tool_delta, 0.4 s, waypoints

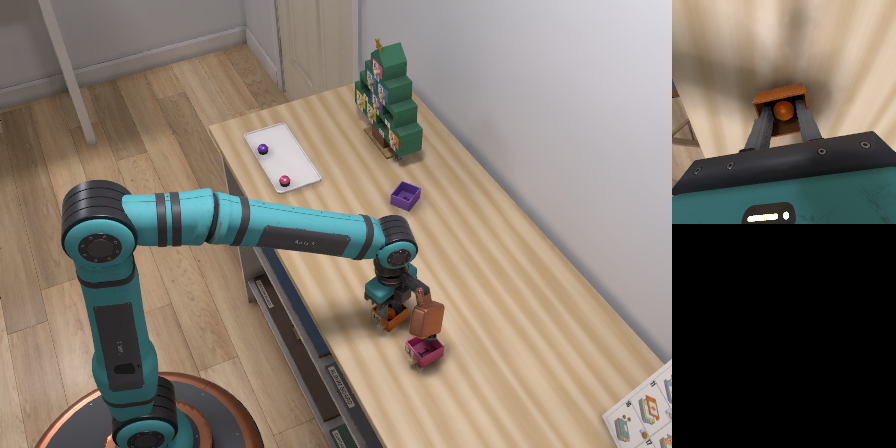R 79 1299 1004, 0 100 1, 74 0 67, 33. Base. Camera 1322, -2 71 70, 100 3 0

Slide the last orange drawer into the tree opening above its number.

R500500492500500500511 B500500500
